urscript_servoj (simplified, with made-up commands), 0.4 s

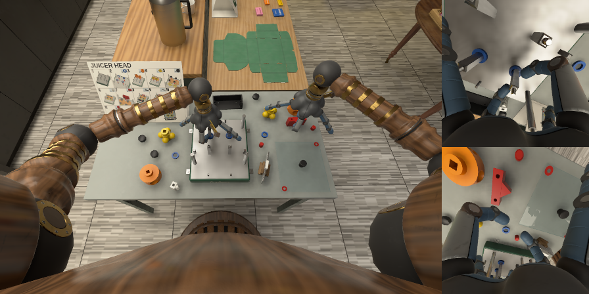R joints 69 61 -99 109 60 -91 -113, 595 -345 127, 0 0 -100, -90 43 0, 41, tips 0 -30 163, 146 0 158, 0 30 163, -145 0 157. L joints 41 51 -97 106 53 -92 48, 564 54 82, -2 -6 -100, -95 32 0, 37, tips 0 28 163, 144 0 159, 0 -28 163, -140 0 163. Torso joints 463. Base. Head 0 64. Camera 99 -2 886, 44 0 -90, 0 -100 0
right: servoj([1.2075, 1.0733, -1.7235, 1.8985, 1.0512, -1.5944, -1.9794])
right: rq_move(202)
right: set_thumb([0.000, -0.030, 0.163])
right: set_index([0.146, 0.000, 0.158])
right: set_middle([0.000, 0.030, 0.163])
right: set_ring([-0.145, 0.000, 0.157])
left: servoj([0.7165, 0.8924, -1.6936, 1.8574, 0.9249, -1.6078, 0.8353])
left: rq_move(207)
left: set_thumb([0.000, 0.028, 0.163])
left: set_index([0.144, 0.000, 0.159])
left: set_middle([0.000, -0.028, 0.163])
left: set_ring([-0.140, 0.000, 0.163])
set_torso([0.463])
set_base([0.000, 0.000, 0.0000])
set_head([0.0013, 1.1160])

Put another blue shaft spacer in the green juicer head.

right: servoj([1.2027, 1.0672, -1.7220, 1.8985, 1.0465, -1.5979, -1.9581])
right: set_ring([-0.145, 0.000, 0.158])
left: servoj([0.7149, 0.8962, -1.6869, 1.8640, 0.9310, -1.6165, 0.8386])
left: rq_move(202)
left: set_thumb([0.000, 0.030, 0.163])
left: set_index([0.145, 0.000, 0.158])
left: set_middle([0.000, -0.030, 0.163])
left: set_ring([-0.146, 0.000, 0.158])
set_base([0.000, 0.000, -0.0003])
